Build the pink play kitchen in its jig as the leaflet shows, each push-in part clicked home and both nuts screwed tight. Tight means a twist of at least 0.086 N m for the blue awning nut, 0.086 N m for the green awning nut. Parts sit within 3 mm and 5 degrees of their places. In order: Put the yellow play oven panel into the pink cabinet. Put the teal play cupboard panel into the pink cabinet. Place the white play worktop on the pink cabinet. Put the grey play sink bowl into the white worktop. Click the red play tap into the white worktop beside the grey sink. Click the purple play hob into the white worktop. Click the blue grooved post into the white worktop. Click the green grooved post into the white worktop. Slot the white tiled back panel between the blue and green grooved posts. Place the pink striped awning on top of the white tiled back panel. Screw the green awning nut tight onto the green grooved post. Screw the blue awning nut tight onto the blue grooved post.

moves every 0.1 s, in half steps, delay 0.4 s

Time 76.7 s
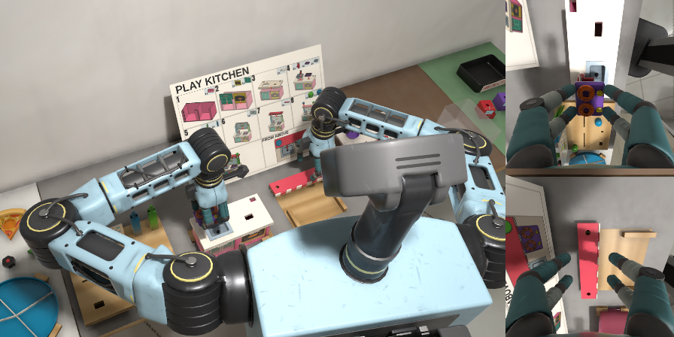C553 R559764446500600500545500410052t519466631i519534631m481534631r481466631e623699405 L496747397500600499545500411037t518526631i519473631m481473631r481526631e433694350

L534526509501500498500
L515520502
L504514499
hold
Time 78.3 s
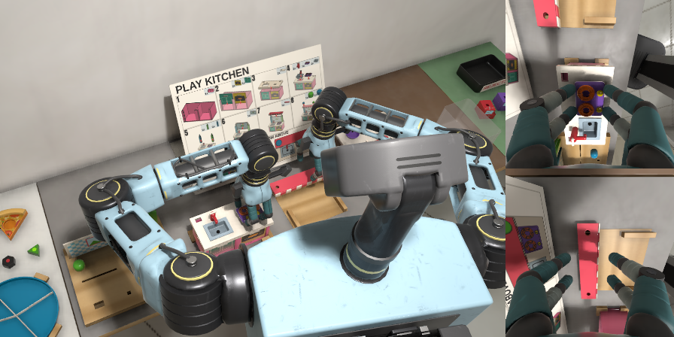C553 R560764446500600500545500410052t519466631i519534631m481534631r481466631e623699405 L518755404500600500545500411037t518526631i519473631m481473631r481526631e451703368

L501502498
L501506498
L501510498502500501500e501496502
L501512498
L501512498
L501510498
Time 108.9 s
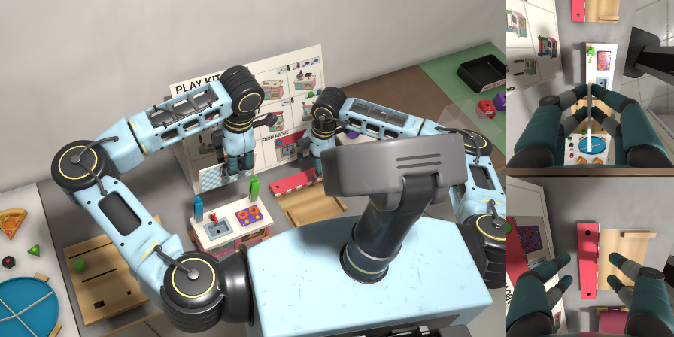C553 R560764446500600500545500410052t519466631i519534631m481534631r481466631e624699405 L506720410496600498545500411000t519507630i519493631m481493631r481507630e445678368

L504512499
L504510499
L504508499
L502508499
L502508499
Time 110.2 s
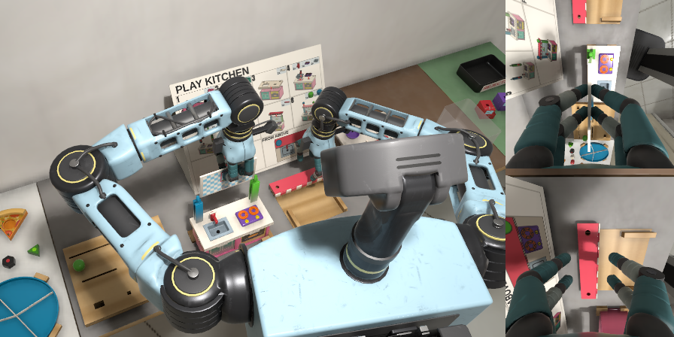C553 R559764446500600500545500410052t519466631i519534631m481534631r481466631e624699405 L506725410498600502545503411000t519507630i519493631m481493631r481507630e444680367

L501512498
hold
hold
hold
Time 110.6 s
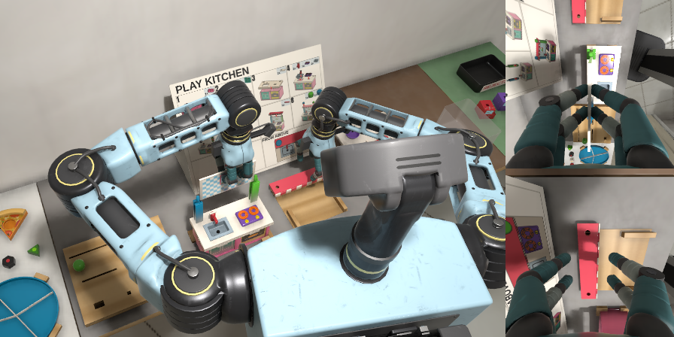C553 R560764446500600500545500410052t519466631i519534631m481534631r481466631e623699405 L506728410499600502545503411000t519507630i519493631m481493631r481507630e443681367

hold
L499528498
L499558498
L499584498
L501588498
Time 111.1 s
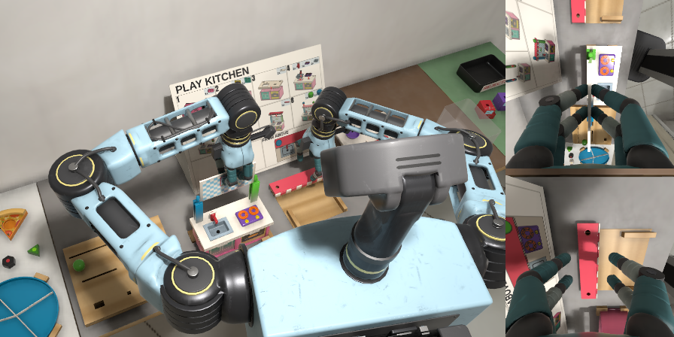C553 R560764446500600500545500410052t519466631i519534631m481534631r481466631e623699405 L506729410499600502545503411000t519507630i519493631m481493631r481507630e443682367

L501574496
L501554496e501518498
L501530498e499508498
L501516498
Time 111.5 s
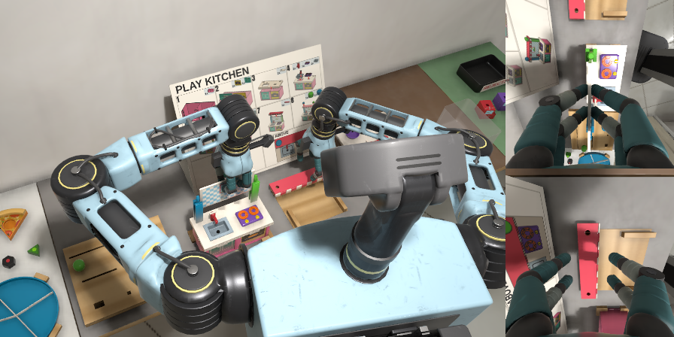C553 R560764446500600500545500410052t519466631i519534631m481534631r481466631e623699405 L506738410499600502545502411000t519507630i519493631m481493631r481507630e443685366

hold
hold
hold
Lt500492496i501514492m501514493r501487493
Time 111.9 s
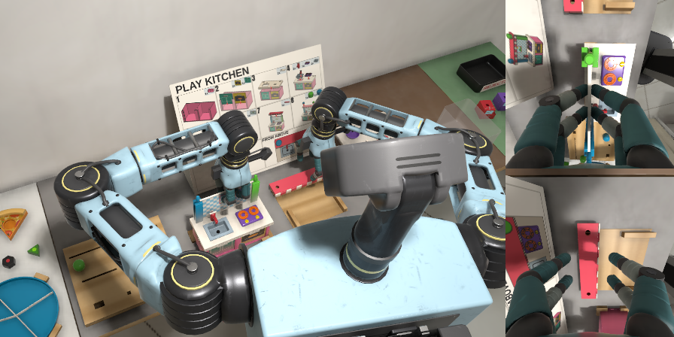C553 R560764446500600500545500410052t519466631i519534631m481534631r481466631e623699405 L506747410499600502545502411000t519507630i519493631m481493631r481507630e443689366

Lt500497499i500505498m500505498r500495498
Lt500501500i500499500m500499500r500501500
Lt500503500i500497500m500497500r500503500
Lt500505500i500495500m500495500r500505500
Lt500510500i500489500m500490500r500510500
Lt500508500i500491500r500508500
Lt500505500i500494500m500494500
Li500498500m500498500
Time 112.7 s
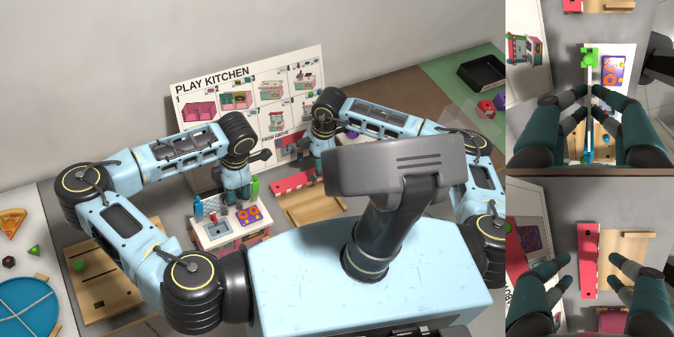C553 R560764446500600500545500410052t519466631i519534631m481534631r481466631e623699405 L506748410499600502545503411003t519510631i519491631m481491631r481510631e443690366

hold
R499500498 L499496498
R494510495 L499482498
R487520491 L498462499
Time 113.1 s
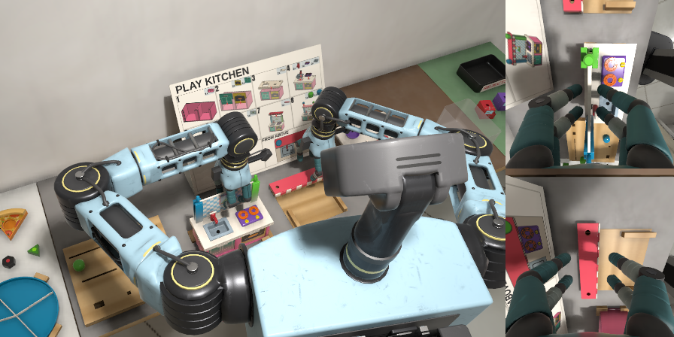C553 R559764446500600500545500410052t519466631i519534631m481534631r481466631e623699405 L506748410499600502545503411020t519518631i519482631m481482631r481518631e443690366

R480528489 L490436495500488500500
R478530488 L478420488500476500500t500507500i500493500m500493500r500507500
R477530486 L449420475500458500500m500492500
R480530487 L420432461500446500500
R485532490 L394458451498438501500i500497500m500497500e437478412
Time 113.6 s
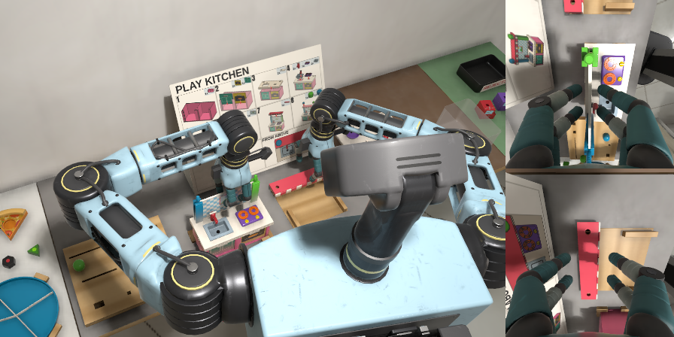C553 R559765446500600500545500410052t519466631i519534631m481534631r481466631e623699405 L506746410499600502545503411020t519518631i519482631m481482631r481518631e443689366

R492532494 L380480445498436501500e436484394
R497528497 L378502444498436499500e441488382
R499518498t500505500i500495500m500495500r500505500 L378516444498434501500
R502510499 L380528443498434501500
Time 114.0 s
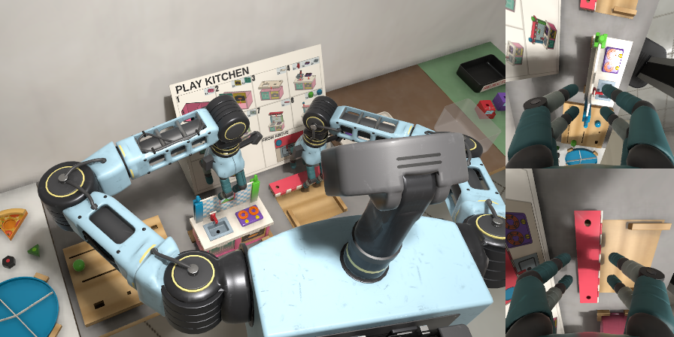C553 R555770444500600499545499410052t519466631i519534631m481534631r481466631e619702405 L499733407499600503561503421033t519525631i519476631m481476631r481524631e438684360

Rt500505500i500495500m500495500r500505500 L381536443498434501500
Rt500505500i500495500m500495500r500505500 L384544444498436501500
Rt500505500i500495500m500495500r500505500 L384550446498436501500
Rt500505500i500495500m500495500r500505500 L387554447498436501500
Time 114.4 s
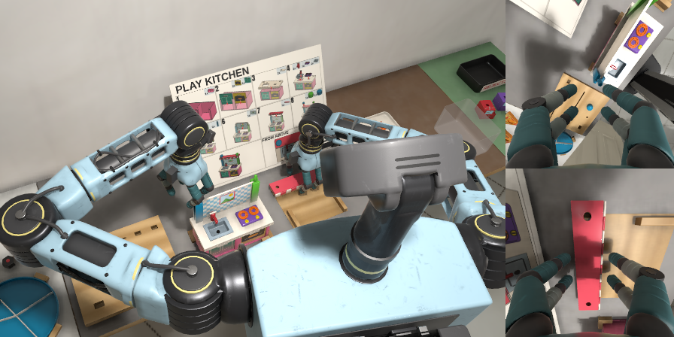C553 R554775444500600499545499411050t519467631i519533631m481533631r481466631e617704404 L479732398499600502585502448034t519525631i519475631m481475631r481525631e428682341

Rt500501500i500498500m500495500r500506500 L389558449500436500500
Rt500503499i500495499m500496499r500505499 L394564449500436500500
Rt500509497i500486496m500487496r500513496 L396568451500436500500
Rt500514496i500477493m500479493r500521493 L399574452500436500500
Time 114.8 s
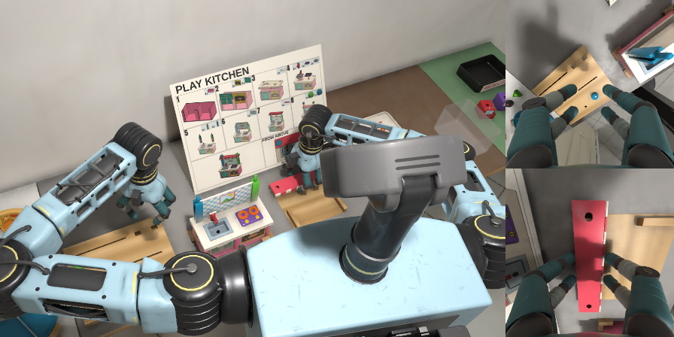C553 R554776444500600500545500410038t519474631i519527631m481527631r481473631e618704404 L459739389499600501598501482034t519525631i519475631m481475631r481525631e424681321

Rt500515495i500475491m500476491r500523491 L404576455501436502500
Rm500477492 L416572460501444502500
R501496498 L434562467501454502500
R501488498r500522492 L456544477501468502500
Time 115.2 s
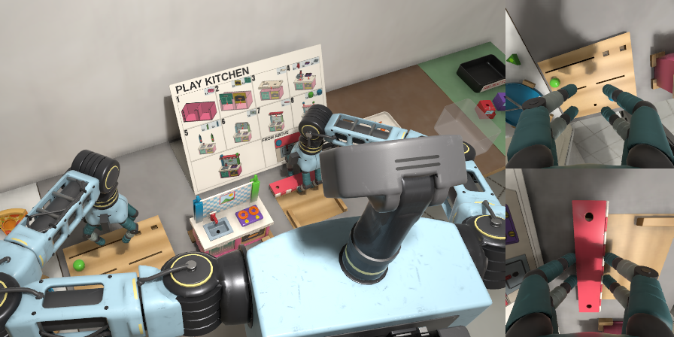C553 R554776444500600500545500410035t519475631i519526631m481526631r481475631e618704404 L441749381500600500598500519034t519525631i519475631m481475631r481525631e425679308

R501474498 L473528487501478502500
R498452499 L488514493
R489432497
R470410490
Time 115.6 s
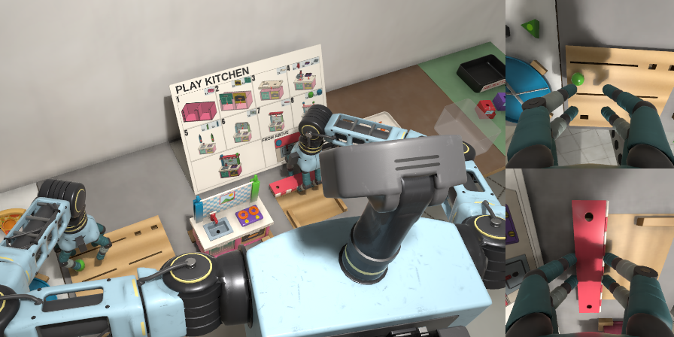C553 R554776444500600500545500410033t519476630i519525631m481525631r481476631e618704404 L426762374501600500586500551034t519525631i519475631m481475631r481525631e426678303

R450398485
R431392478
R419394473
R411400467500500500500
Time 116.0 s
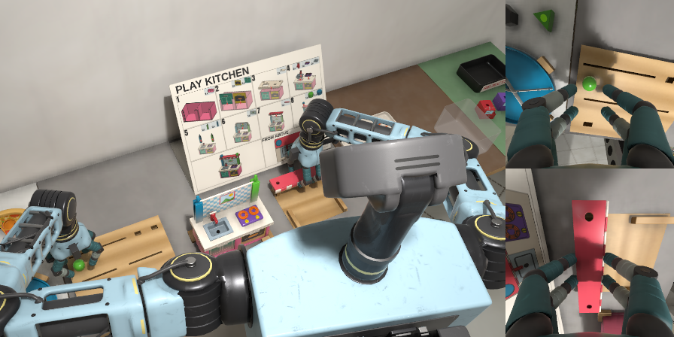C553 R553769444500600500544500410033t519476630i519525631m481525631r481476631e618702405 L423766373500600500581500559034t519525631i519475631m481475631r481525631e426678303

R408408462
R408414454
R407420444
R407428431
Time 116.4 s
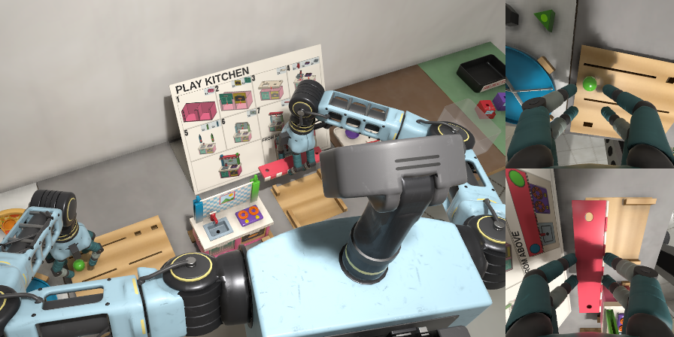C553 R543752441500600500544500410033t519476630i519525631m481525631r481476631e612695408 L423766373500600500581500559034t519525631i519475631m481475631r481525631e426678303

R408440420
R413458407
R417474401
R432496407
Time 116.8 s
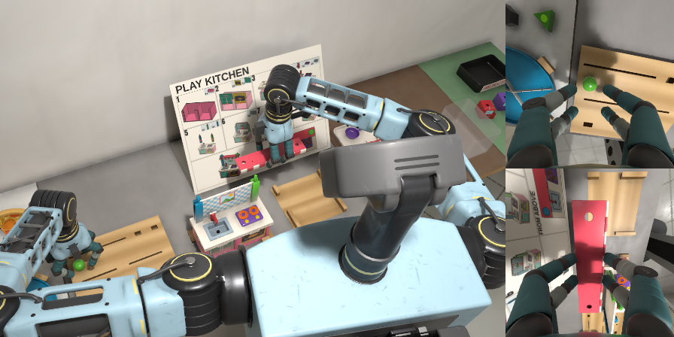C553 R527738434500600500544500410033t519476630i519525631m481525631r481476631e600689408 L423766373500600500581500559034t519525631i519475631m481475631r481525631e426678303

R446512422
R466518445
R480518466
R493512481
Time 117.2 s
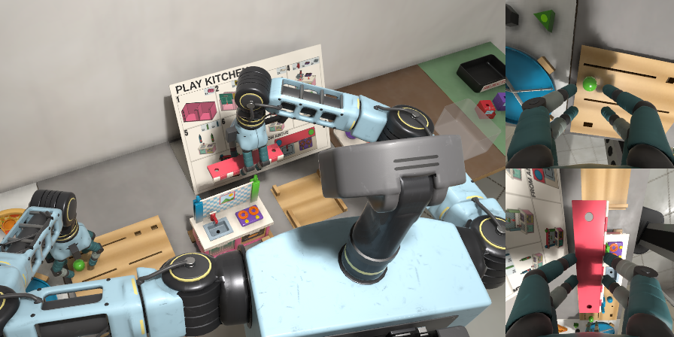C553 R512730420500600500544500410033t519476630i519525631m481525631r481476631e587685406 L423766373500600500581500559034t519525631i519475631m481475631r481525631e426678303

R498510492
R501506496
hold
R504502499
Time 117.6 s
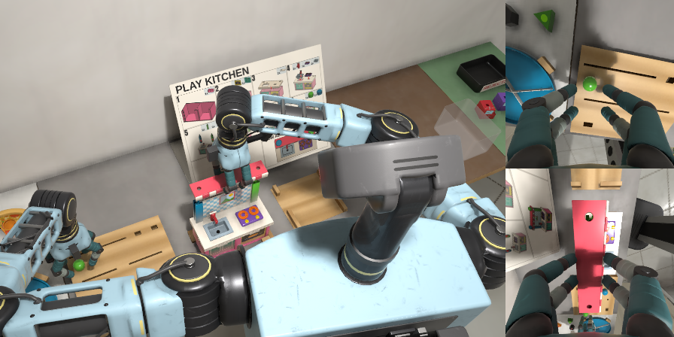C553 R505732409500600500544500410033t519476630i519525631m481525631r481476631e581686403 L423766373500600500581500559034t519525631i519475631m481475631r481525631e426678303

R504500499
hold
hold
hold
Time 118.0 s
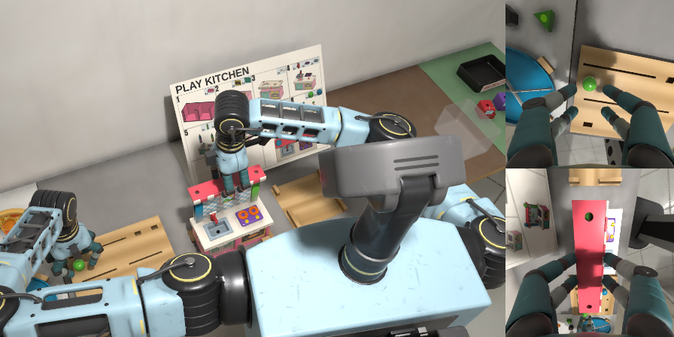C553 R504734408500600500544500410033t519476630i519525631m481525631r481476631e580687403 L423766373500600500581500559034t519525631i519475631m481475631r481525631e426678303

hold
hold
L504498499
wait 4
R502504499500498500500
R504508499
R504512499498496501500
R504512499
R503512497
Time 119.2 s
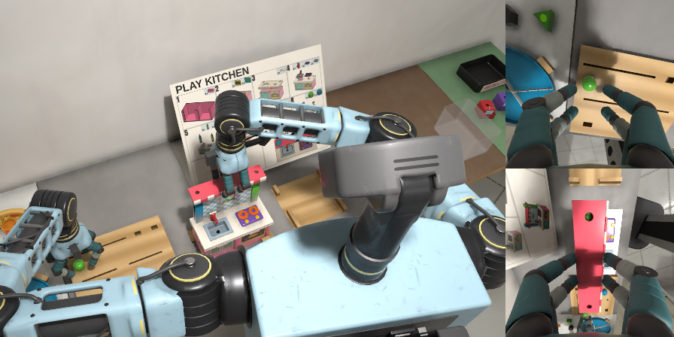C553 R504734409500600500544500410033t519476630i519525631m481525631r481476631e580687403 L423766373500600500581500559034t519525631i519475631m481475631r481525631e426678303

R503512497
R501512498
R502512499
R502512499
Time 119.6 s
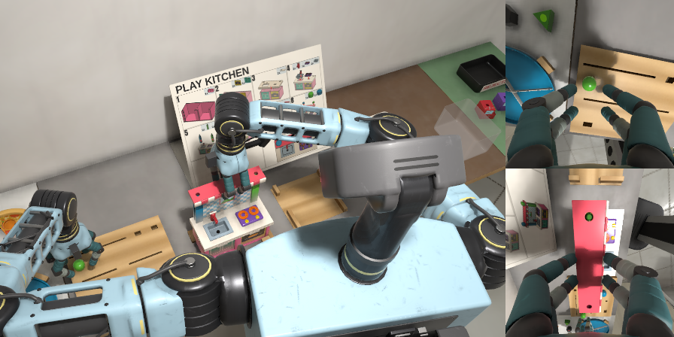C553 R504736409500600499546499411033t519476630i519525631m481525631r481476631e581688403 L423766373500600500581500559034t519525631i519475631m481475631r481525631e426678303

R504512499
R503512497
R503512497
hold
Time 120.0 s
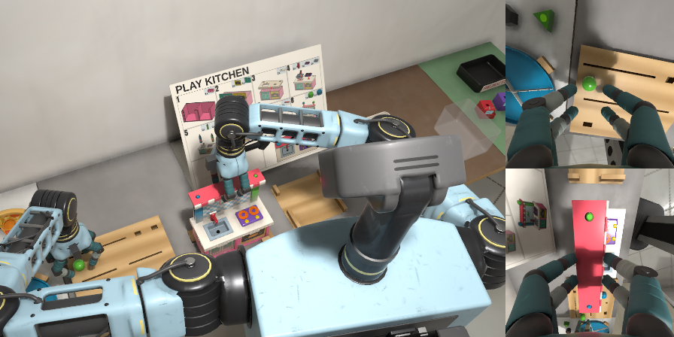C553 R504738409500600499546499411033t519476630i519525631m481525631r481476631e581689403 L423766373500600500581500559034t519525631i519475631m481475631r481525631e426678303

hold
hold
R502500499t500511497i500479493m500480493r500519494
Rt500505499i500491498m500492498r500508498
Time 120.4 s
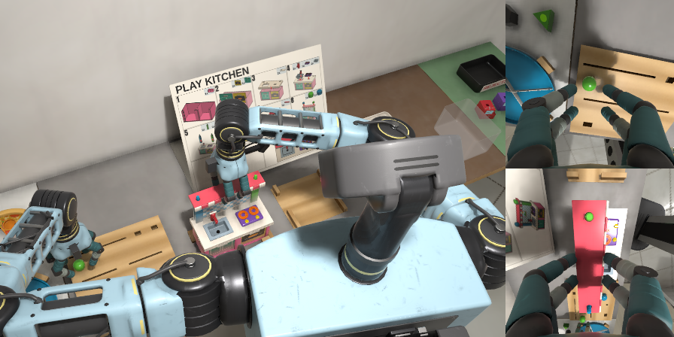C553 R504740408500600499546499411033t519476630i519525631m481525631r481476631e581690403 L423766373500600500581500559034t519525631i519475631m481475631r481525631e426678303

Rt500499500i500501500m500501500r500499500
Rt500497500i500503500m500503500r500497500
Rt500496500i500504500m500504500r500496500
Rt500492500i500508500m500508500r500491500
Ri500506500m500506500r500493500
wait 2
R506486498 L505508494
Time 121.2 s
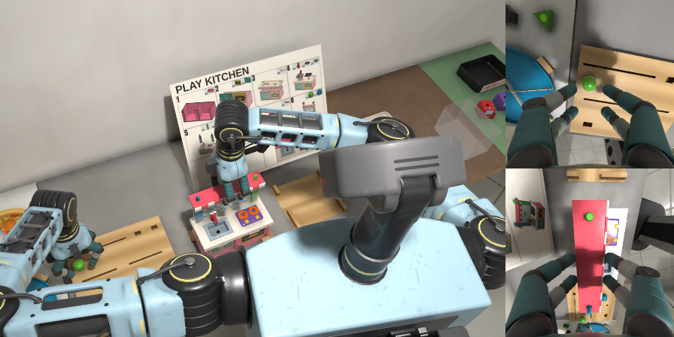C553 R504740409500600499546499411039t519473630i519528631m481528631r481473631e581690402 L423766373500600500581500559034t519525631i519475631m481475631r481525631e426678303

R511468501 L507520490
R532454510 L507534490
R559450518 L506540492
R589454528 L503536497
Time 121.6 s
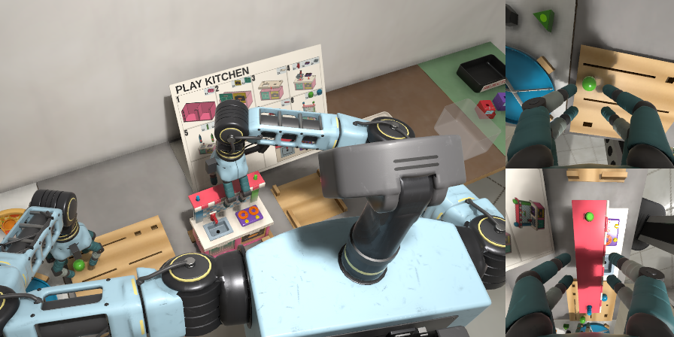C553 R504741409500600499546499411051t519467630i519534631m481534631r481466631e581690402 L423766373500600500581500559034t519525631i519475631m481475631r481525631e426678303

R612462536 L503528497t500497500i500504500m500504500r500497500
R626470541 Lt500496500i500505500m500505500r500496500
R631478543 L503506497t500496500i500505500m500505500r500496500
R633484543499500498500e618506505 Lt500496500i500505500m500505500r500496500
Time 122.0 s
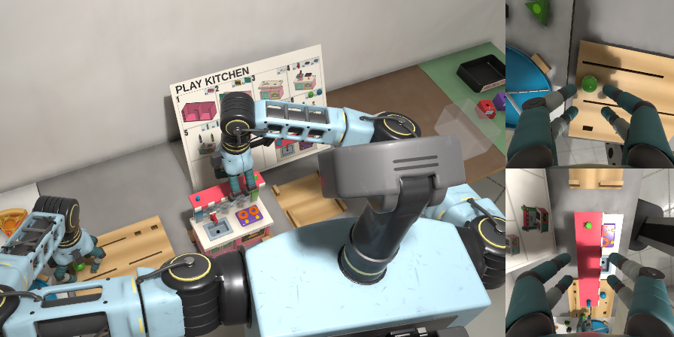C553 R508735410500600499546500411052t519466630i519534631m481534631r481466631e585688404 L424770371500600500581500559034t519525631i519475631m481475631r481525631e426678304

R633486543e612508497 Lt500496500i500505500m500505500r500496500
R636490544e611508489 Lt500496500r500496500
R634492545e611498482 Lt500501500i500501499m500501499r500499500
R622496540e598500478 Lt500496498i500509497m500507497r500494498
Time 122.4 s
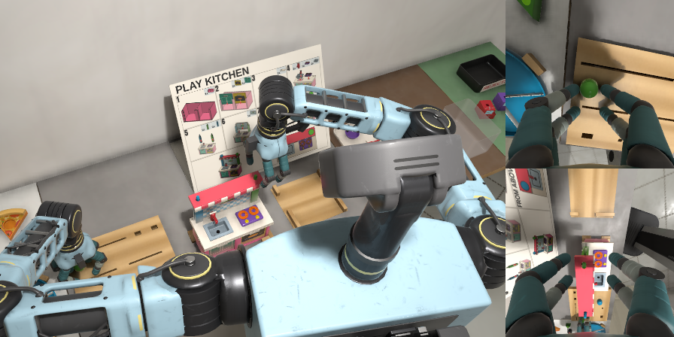C553 R527729417499600500546500411052t519466630i519534631m481534631r481466631e603687409 L424774371500600500581500559027t519522631i519479631m481479631r481522631e426679306

R604498535e579494479 Lt500490496i500517493m500515494r500486495
R576498524e555498482 Lt500485494i500523490m500521491r500480491
R552500514 Lt500486495m500516493r500484493
R529498506 L500498500t500486495
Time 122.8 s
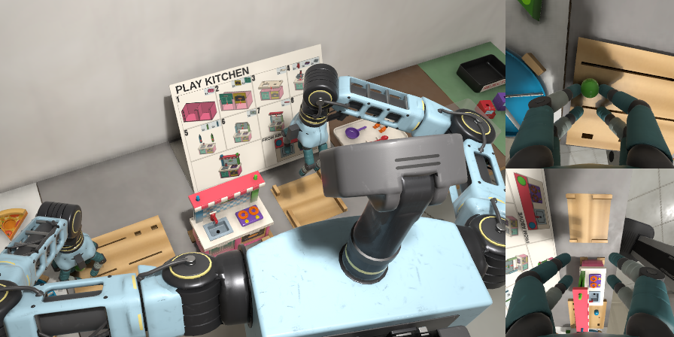C553 R548727424499600500546500411052t519466630i519534631m481534631r481466631e622688408 L424774371500600500581500559022t519519631i519481632m481483631r481518631e425679306

hold
L502490499
L502478499
L511458501500502500500e501496483
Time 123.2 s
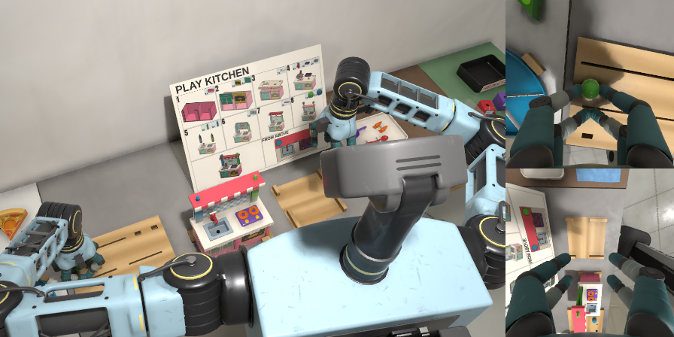C553 R562727429499600499546500411052t519466630i519534631m481534631r481466631e634687404 L424774371500600500581500559018t519518630i519484630m481496626r481507627e426679306

L523440506500506500500e503496480
L544424516500514500500e502496485
L567414524500520500500e501498496
R502500499 L587412533500524500500
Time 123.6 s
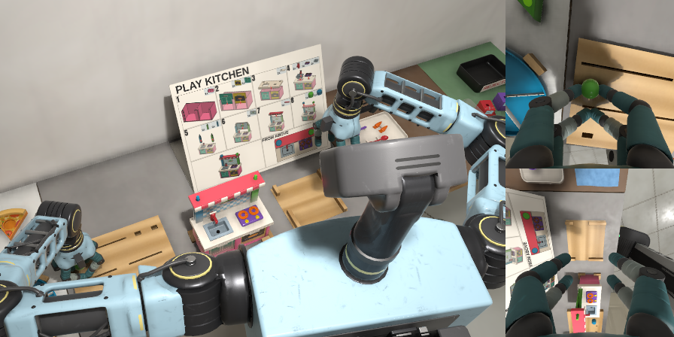C553 R564727430500600499546499411052t519466630i519534631m481534631r481466631e635687404 L424773371500600500581500559018t519517630i519484630m481496626r481507627e426679306

L598416536500524500500
L605420538500526500500
L610426541500526500500
L614430540499526498500
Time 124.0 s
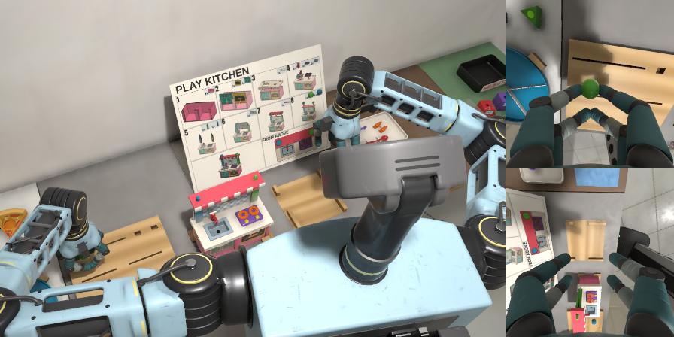C553 R564727430500600499546499411052t519466630i519534631m481534631r481466631e635687404 L429762374500600500584500554017t519517630i519484630m481496626r481507627e426678303

L616434541499526498500
L617438543499524498500
L617442543500524500500
L619448545500524500500e512510621
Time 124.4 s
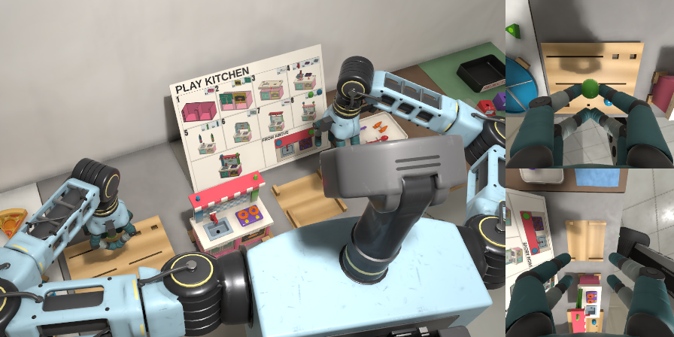C553 R564727430500600499546499411052t519466630i519534631m481534631r481466631e634687404 L445749380499600500591501541017t519517630i519484630m481496626r481507627e425679307

L621450544499526498500e522502627
L621454544499526498500
L623458544499526498500
L623464546500524500500
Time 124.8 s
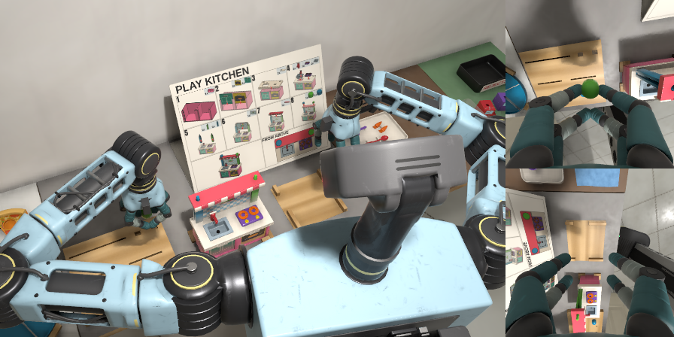C553 R564727430500600499546499411052t519466630i519534631m481534631r481466631e634687404 L464738388499600500596500528017t519517630i519484630m481496626r481507627e424681322

L625470545500524500500
L625478545502524499500
L625486545501526498500e585494609
L614496540501524498500
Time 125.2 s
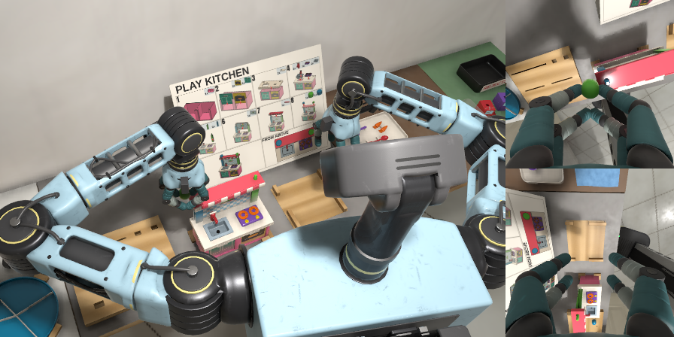C553 R564727430500600499546499411052t519466630i519534631m481534631r481466631e634687404 L484731395500600500599500514017t519517630i519484630m481496626r481507627e429682343

L597504534502520499500
L569508524502514499500
L544508516
L523508508501504498500
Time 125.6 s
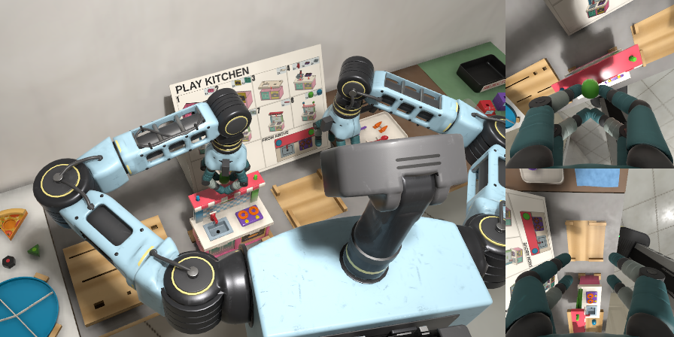C553 R564727430500600499546499411052t519466630i519534631m481534631r481466631e634687404 L504727403499600499600501499017t519517630i519484630m481496626r481507627e441682364

L509508502
hold
L499506498
hold
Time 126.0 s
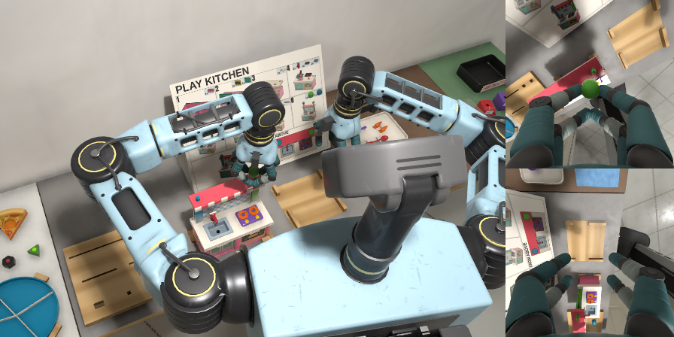C553 R564727430500600499546499411052t519466630i519534631m481534631r481466631e634688404 L518727409499600499599501490017t519517630i519484630m481496626r481507627e451681374

hold
hold
hold
hold
